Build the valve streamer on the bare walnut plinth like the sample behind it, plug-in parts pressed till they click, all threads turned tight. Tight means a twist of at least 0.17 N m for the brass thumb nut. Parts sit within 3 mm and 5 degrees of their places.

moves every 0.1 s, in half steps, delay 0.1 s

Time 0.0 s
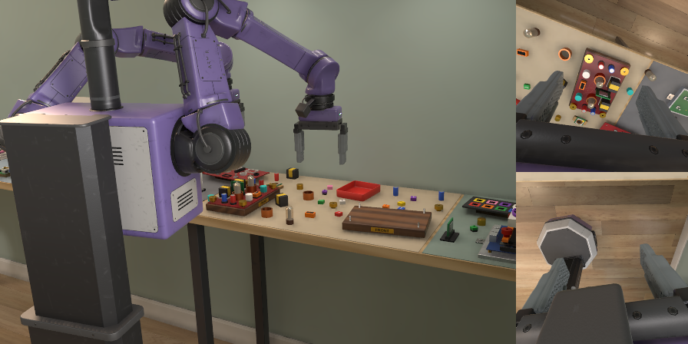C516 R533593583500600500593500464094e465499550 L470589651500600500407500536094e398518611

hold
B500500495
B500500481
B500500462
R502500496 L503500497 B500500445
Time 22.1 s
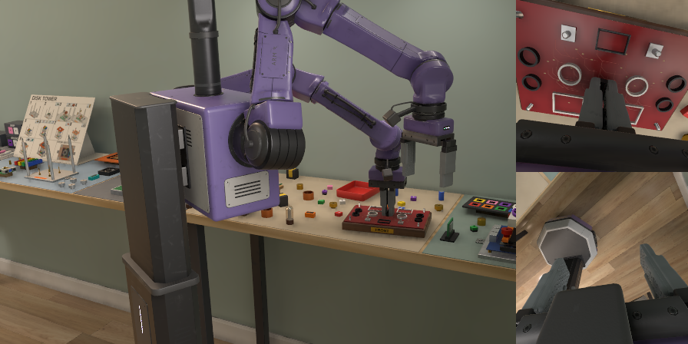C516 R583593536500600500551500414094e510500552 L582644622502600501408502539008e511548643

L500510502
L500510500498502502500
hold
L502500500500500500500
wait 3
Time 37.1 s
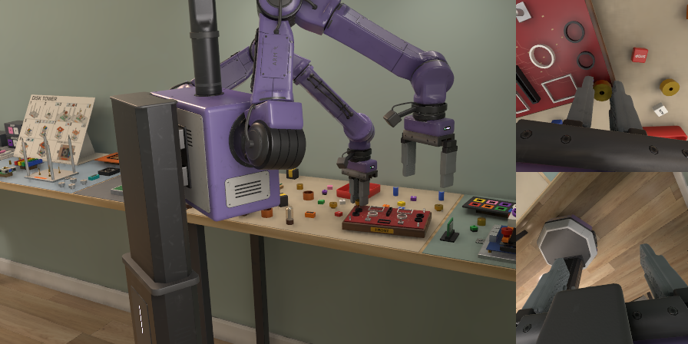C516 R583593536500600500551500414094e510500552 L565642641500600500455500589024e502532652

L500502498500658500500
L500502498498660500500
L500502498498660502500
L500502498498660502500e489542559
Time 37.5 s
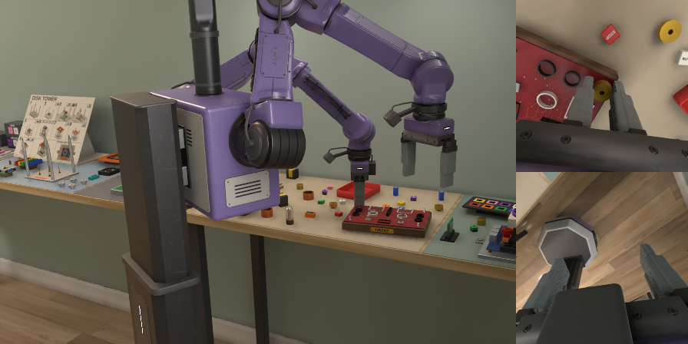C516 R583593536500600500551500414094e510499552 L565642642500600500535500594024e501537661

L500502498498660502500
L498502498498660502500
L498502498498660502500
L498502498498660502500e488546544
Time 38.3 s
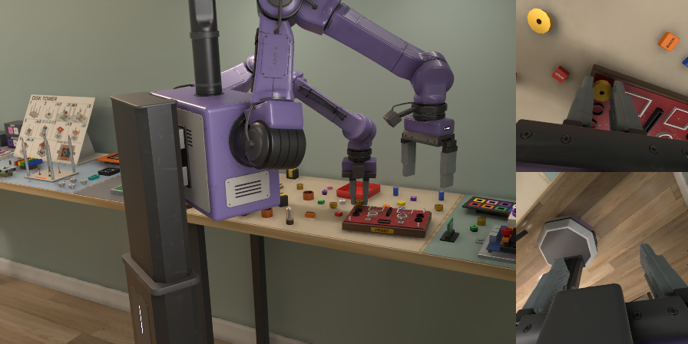C516 R583593536500600500551500414094e510499552 L566642641500600500590500457024e498549674

L498502498498660502500e490546526
L498502498498660502500
L498502500498652502500e491548523
L498502500500614500500
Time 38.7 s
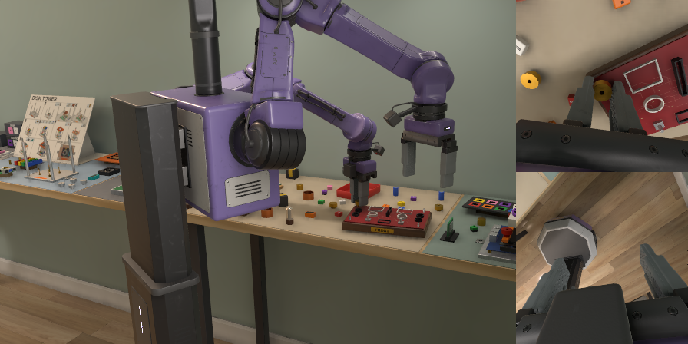C516 R583593536500600500551500414094e510500552 L566642641500600500530500405024e497556678

L498502500500568500500
hold
hold
hold
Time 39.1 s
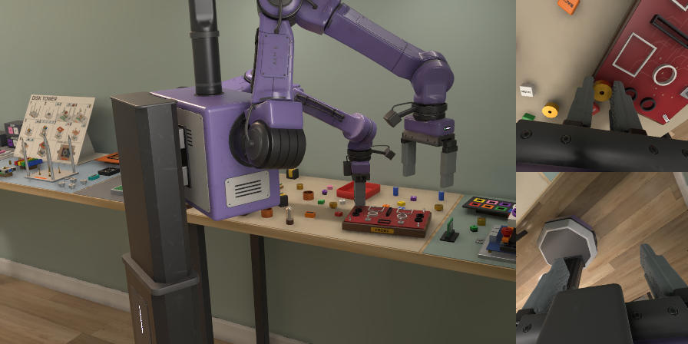C516 R583593536500600500551500414094e510499552 L566642641500600500491500400024e496558679

hold
L498502500500456500511
L498502500500412500500e504480491
L498502500500374500500
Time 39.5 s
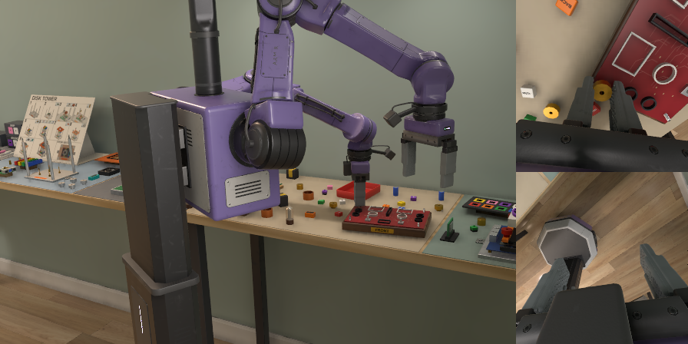C516 R583593536500600500551500414094e510499552 L566642641500600500498500400024e497557679

L498502500500356500500
L498502500500350500500e509460477
L498502500500346500500
L500498500500346500500e510460474
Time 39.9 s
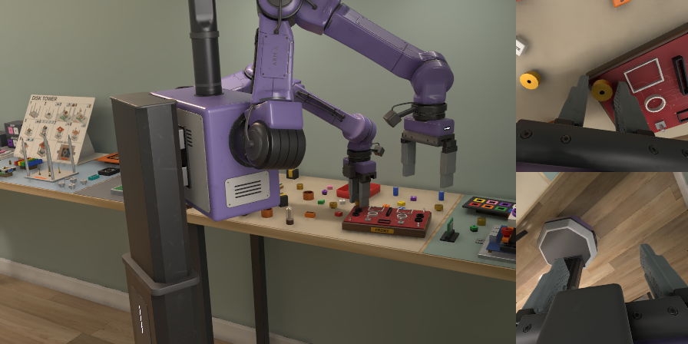C516 R583593536500600500551500414094e510500552 L565642641500600500564500424035e498552676

L500498500502348500500
L500498500502348500500
L500498500502348500500e510460463
L502500500500348500500
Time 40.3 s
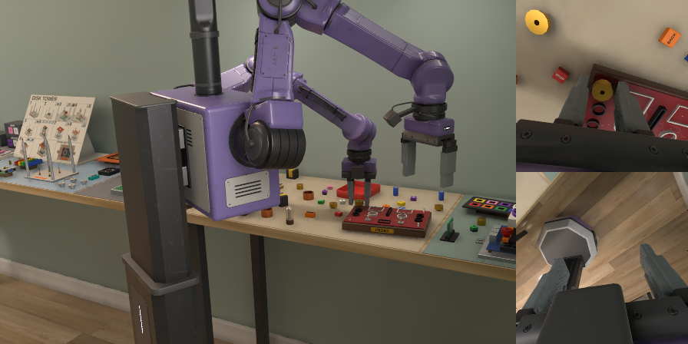C516 R583593536500600500551500414094e510499552 L565642641499600500600501492035e499545670

L500500502500348500500
L500500502500348500500
L500498502502348500500e510462453
L500498500502348500500
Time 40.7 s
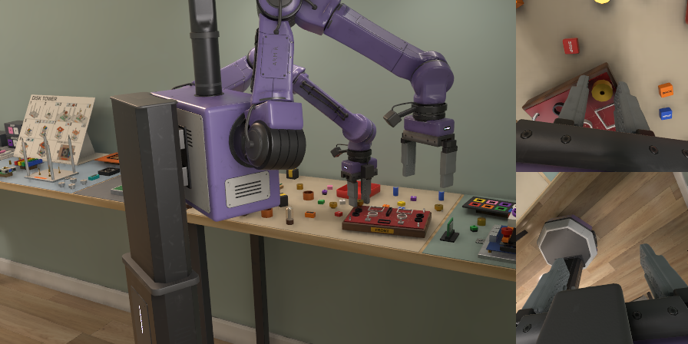C516 R583593536500600500551500414094e510500552 L565642641500600500576501565035e501539664

L500498500502348500500
L500500500500348500500
L500500500500348500500
L502500500500348500500e508478444
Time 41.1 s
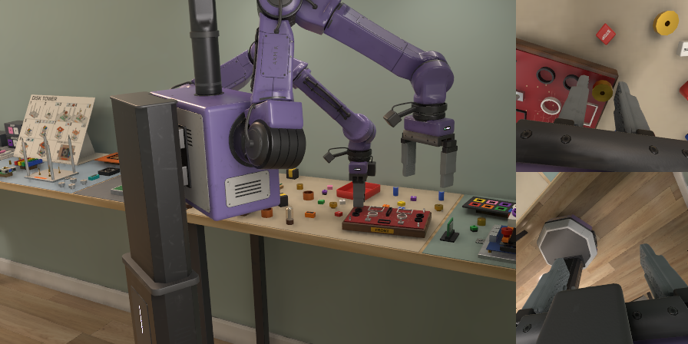C516 R583593536500600500551500414094e510499552 L565642641499600500507500600035e502534656

L500500500502348500500
L502498502502348500500
L500498502502348500500e504486452
L500498502502348498500e502492472
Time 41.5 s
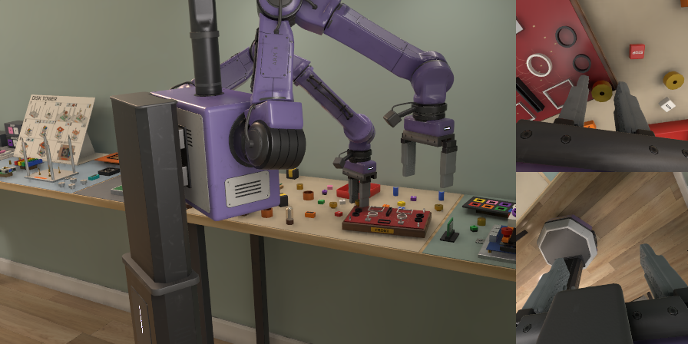C516 R583593536500600500551500414094e510500552 L565642641499600500434499575035e503531647

L500500500502348498500e500496490
L500500500500348500500e502498492
L500500500500356500500e502498492
L500500500500392500500
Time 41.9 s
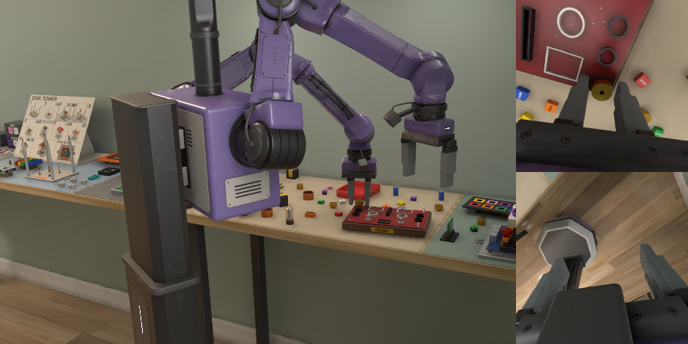C516 R583593536500600500551500414094e510499552 L565642641499600500400499506035e504531645

hold
L500500500500472500500
hold
hold
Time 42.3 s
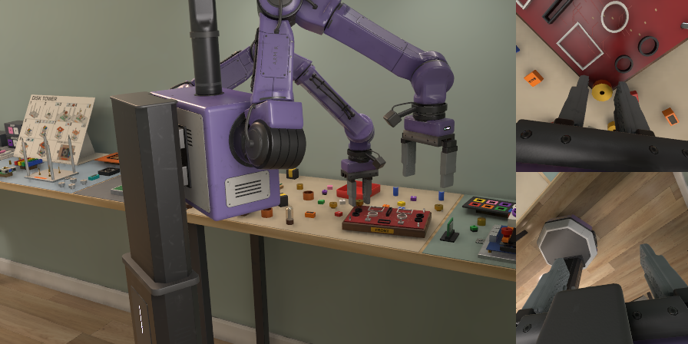C516 R583593536500600500551500414094e510499552 L565642641499600500405499470035e504531644

L500500500
L500500500500506500465
L500500498500544500500
L500500500500586500500e495510540
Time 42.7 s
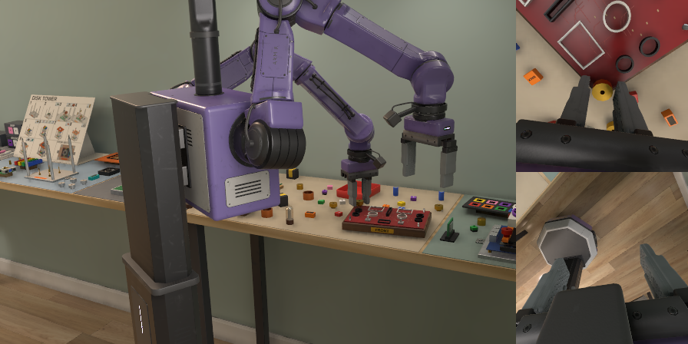C516 R583593536500600500551500414094e510499552 L565642641499600500405499470024e504531645

L500500500500622500500
L500500500498640500500
L500500500498648500500
L498500500498650500500
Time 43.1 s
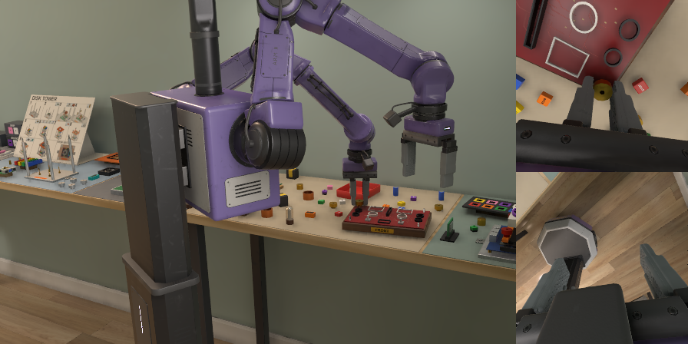C516 R583593536500600500551500414094e510499552 L565642641499600500404499528024e503533652

L498500500498652500500e491528561
L498500500498650500500
L498500500498650502500
L498500500498650502500e489538557
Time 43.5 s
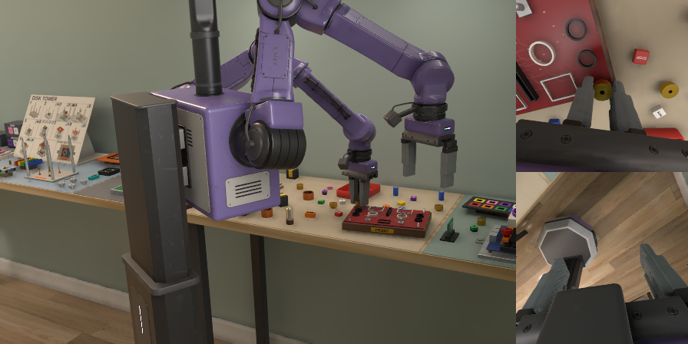C516 R583593536500600500551500414094e510500552 L565642641500600501451499587024e501537661

L498500500498650502500
L498500500498652502500
L500500500498652500500e490544547
L500500500498652500500
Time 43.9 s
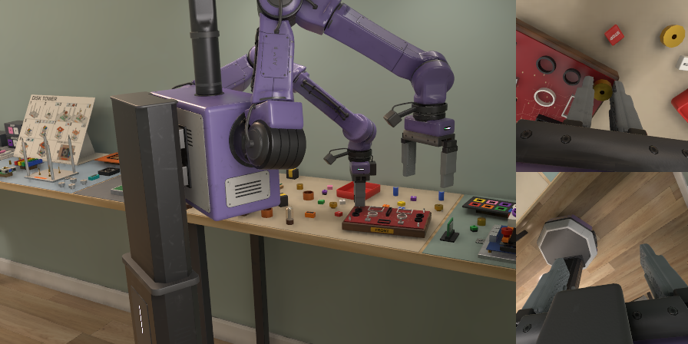C516 R583593536500600500551500414094e510499552 L565642641499600500527500596024e500542668

L500500500498650500500e489546543
L500500500498650502500
L500500500498650502500e490548535
L500500500500650502500
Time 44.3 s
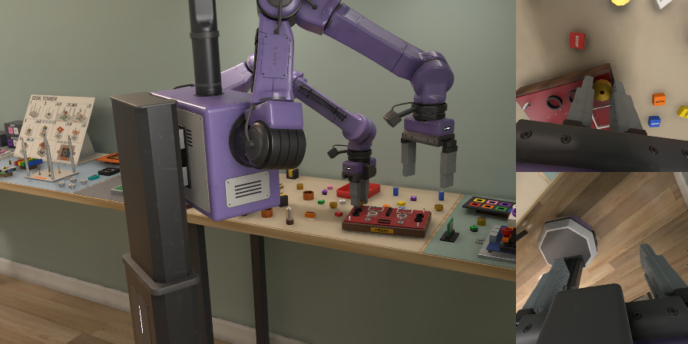C516 R583593536500600500551500414094e510500552 L565642641500600500582500557024e499547672

L500500500498650500500
L500500500498650500500e490546526
L500498500498652502500
L500498500500652500500
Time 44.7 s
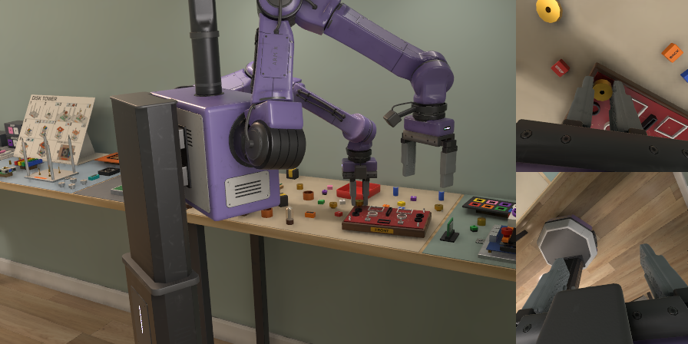C516 R583593536500600500551500414094e510500552 L565642641500600500596500474024e497555678

L500498500500652500500e492540517
L500498500500646500500
L500498498500622500500
L500498498500594500500
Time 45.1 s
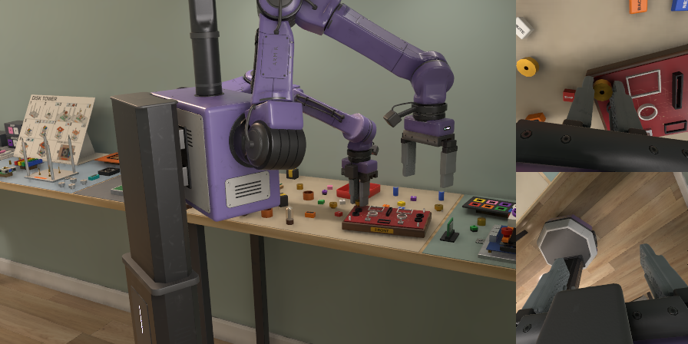C516 R583593536500600500551500414094e510500552 L565642642500600500550500414024e496561680

L498498498500570500500e496522507
L498498498500556500500
L500498498500552502500
L500500498498548500500
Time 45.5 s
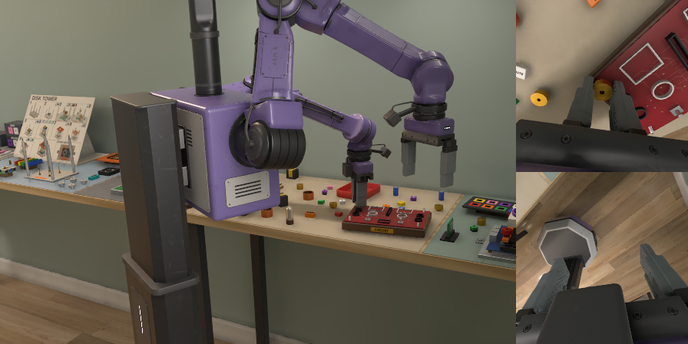C516 R583593536500600500551500414094e510499552 L565642641500600500513500401024e495564681

L500498498500536500500
hold
hold
hold
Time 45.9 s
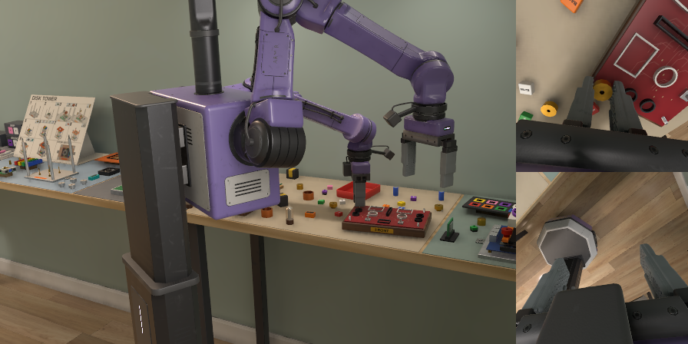C516 R583593536500600500551500414094e511499552 L565642642500600500495500400024e495565681

hold
hold
L500498498500456500511
L500498498500414500500e503482495
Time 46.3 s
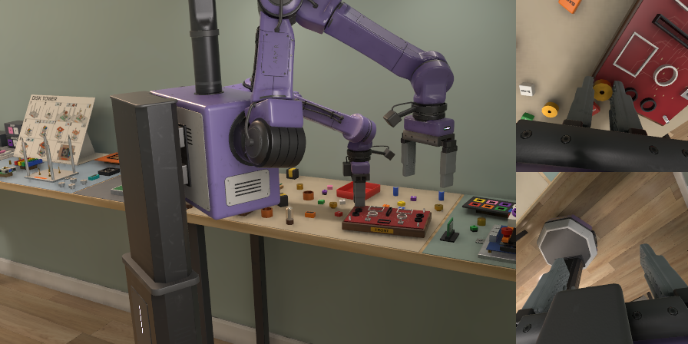C516 R583593536500600500551500414094e510499552 L565642641500600500496500400035e495564681

L500500500500374500500
L500500502500358500500
L500500502500352500500e507464487
L500498502500352500500
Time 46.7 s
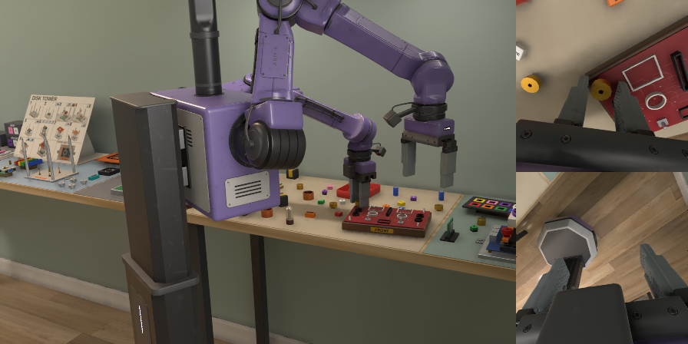C516 R583593536500600500551500414094e510500552 L565642641500600500559500420035e496559679

L498500500502350500500
L500500500502350500500e508464481
L500500500502350500500
L500498500500350500500
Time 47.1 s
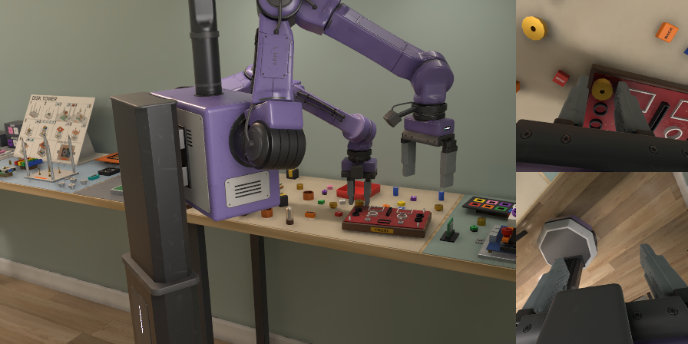C516 R583593536500600500551500414094e510500552 L565642641499600500599501484035e497554677

L500498502500352500500
L500498500500352500500e508460473
L500498500500352500500
L500500500502350500500
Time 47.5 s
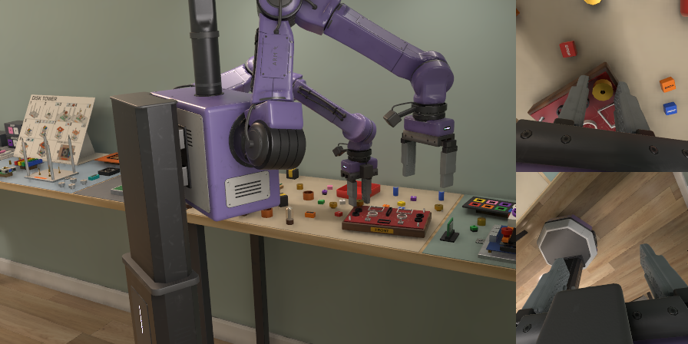C516 R583593536500600500551500414094e510500552 L565642641500600500582500557035e499547673

L500500500502350500500e511460461
L500500500502350500500
L500498500500350500500
L500498502500350500500e507464459
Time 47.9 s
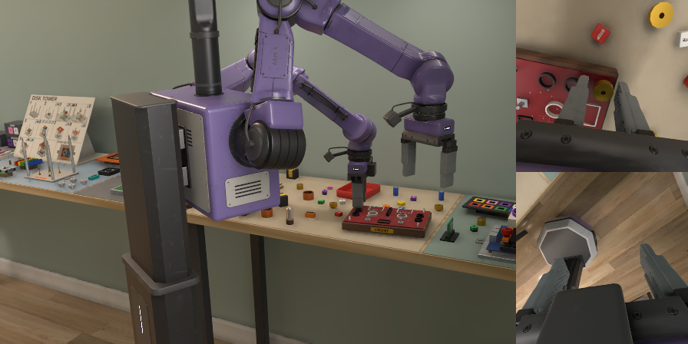C516 R583593536500600500551500414094e510500552 L565642641499600500518500598035e500541666

L500498502500350500500
L500500500500352500500
L500498500502352500500e509468449
L500498500502352500500
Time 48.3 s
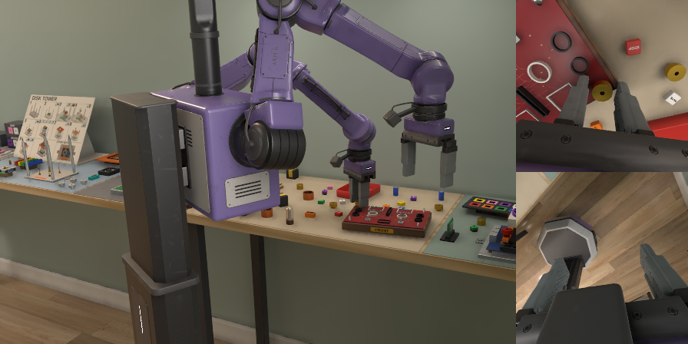C516 R583593536500600500551500414094e510500552 L565642641499600500444500583035e501536659

L500498500502350500500
L500500502502350500500
L500500502502350498500e507480442
L500500500502358498500
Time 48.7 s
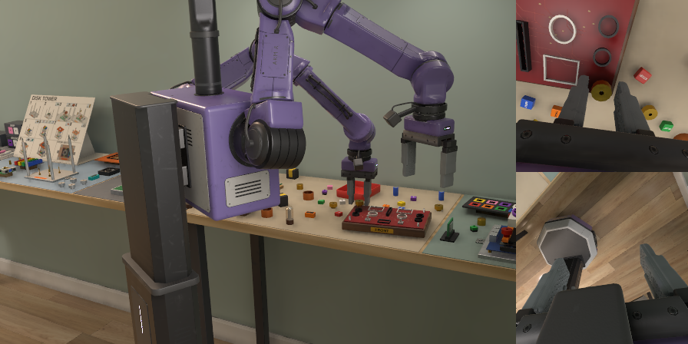C516 R583593536500600500551500414094e510499552 L565642641499600500402499519035e503532650

L500498500500394498500
hold
hold
L500500500500492500500
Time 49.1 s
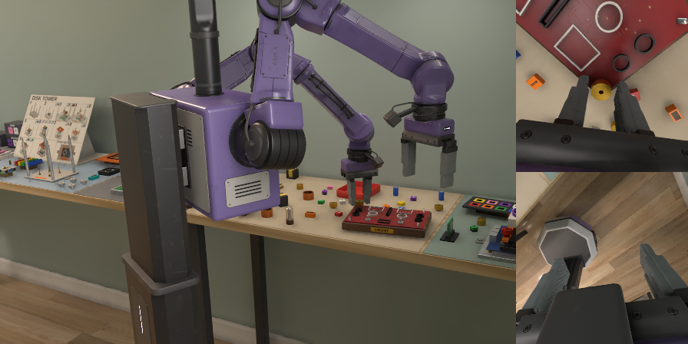C516 R583593536500600500551500414094e510500552 L565642641500600500403500474035e503531646

hold
hold
L500500500500544500465
L500500502500586500500
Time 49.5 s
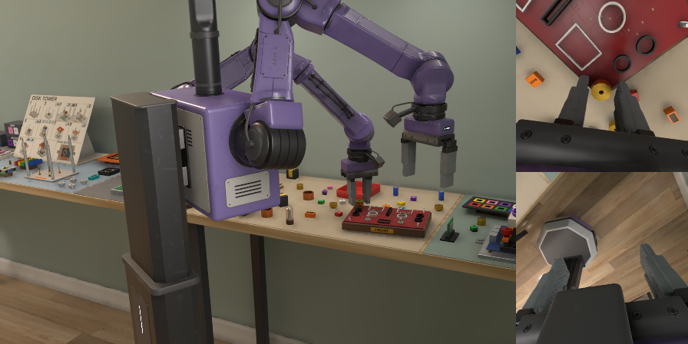C516 R583593536500600500551500414094e510500552 L565642641500600500403500476023e503531646

L500500502500626500500
L500500502500642502500e492520562
L499500504500648502500
L499500504498650502500
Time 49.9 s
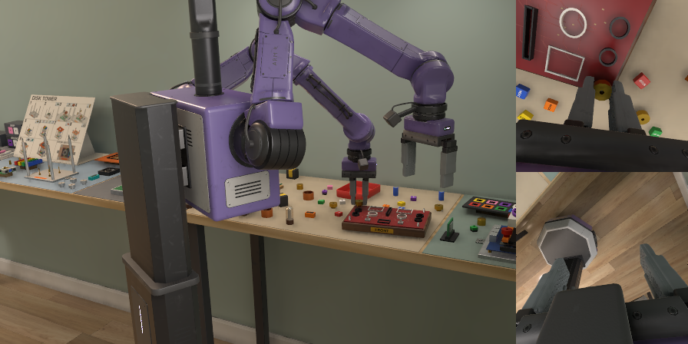C516 R583593536500600500551500414094e510499552 L565642641500600501409499541022e502533653

L501500504498650502500
L502500502500650500500e489532557
L502500502500650500500
L502500502500650500500
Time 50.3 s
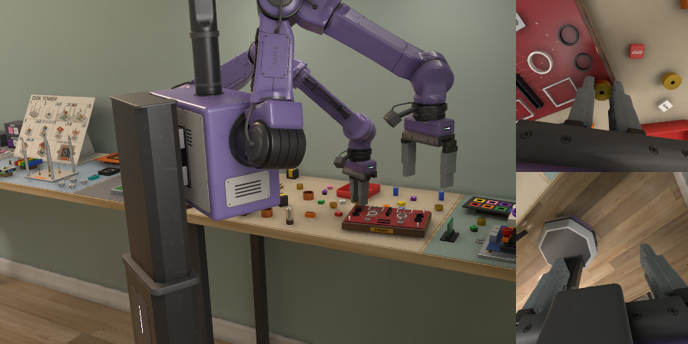C516 R583593536500600500551500414094e510499552 L565642642499600500465499594022e501537662

L502500500498650500500e489538549
L502500500498650500500
L502500500498650500500e488542546
L502500498498650500500
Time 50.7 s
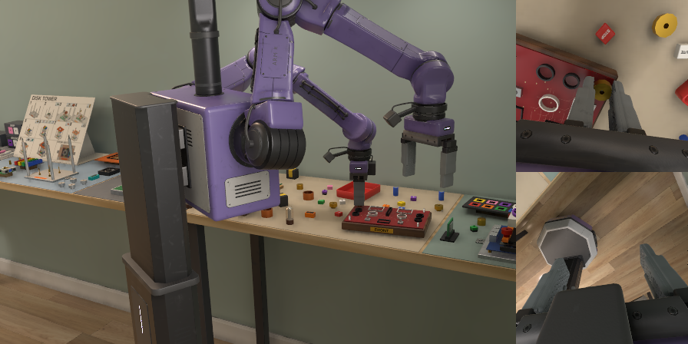C516 R583593536500600500551500414094e510500552 L565642642500600501541500591022e499543669

L502500498498650500500e491548539
L502500498498650500500
L503500497498650502500e491546531
L503500497500650502500
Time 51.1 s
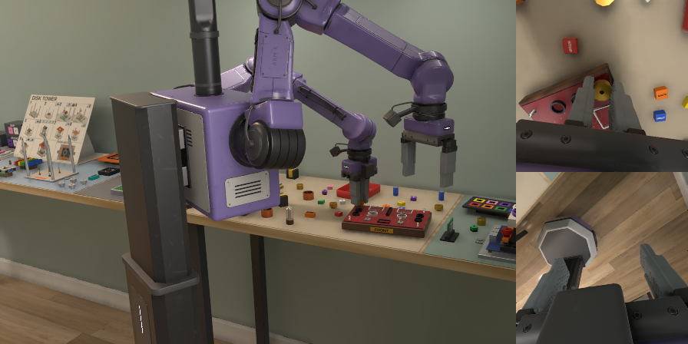C516 R583593536500600500551500414094e510500552 L566642642500600500593500536022e498549674

L501500496500650500500e492544525
L501500496500650500500
L501500494498650500500e491546523
L499500494498650502500
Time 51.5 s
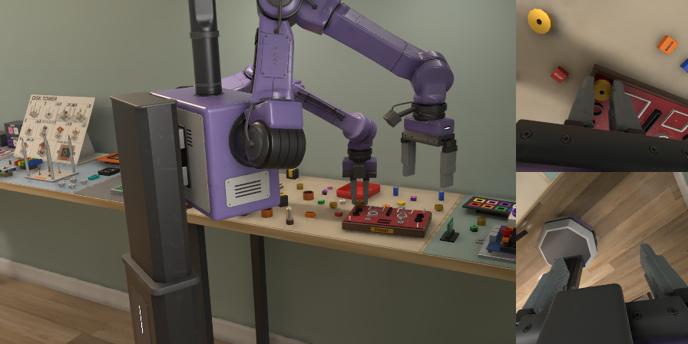C516 R583593536500600500551500414094e510499552 L566642642500600501592500461022e497556678

L499500494498650502500
L499500496498650502500e493538513
L499500496500652500500
L499500496500644500500e494538511
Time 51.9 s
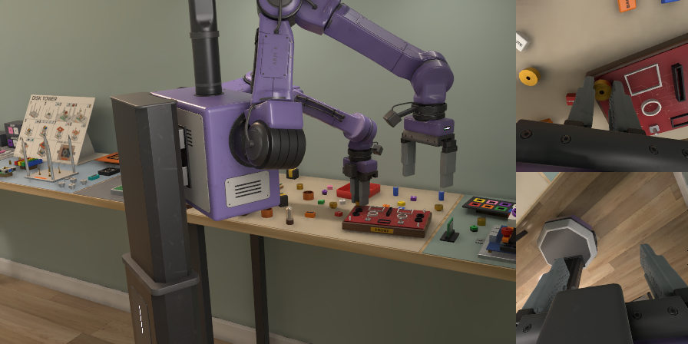C516 R583593536500600500551500414094e510500552 L566642642500600500538500407022e496561680

L499500496500608500500
hold
L498500498500528500500
hold
